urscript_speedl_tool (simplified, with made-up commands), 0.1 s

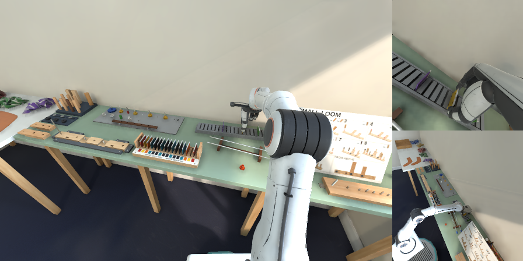R 287 572 768, 0 100 1, 20 -1 98, 36, tips 21 26 177, 21 105 179, 9 61 105, -14 57 94, -30 55 84. Camera 643, 0 62 78, 100 0 0

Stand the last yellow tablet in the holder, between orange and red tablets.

speedl(in_tool([0.000, 0.002, -0.108, 0.00, 0.00, 0.00]), a=5)
rq_move(215)
set_thumb([0.000, 0.000, 0.000])
set_index([0.000, 0.000, 0.000])
set_middle([0.000, 0.000, 0.000])
set_ring([0.000, 0.000, 0.000])
set_little([0.000, 0.000, 0.000])
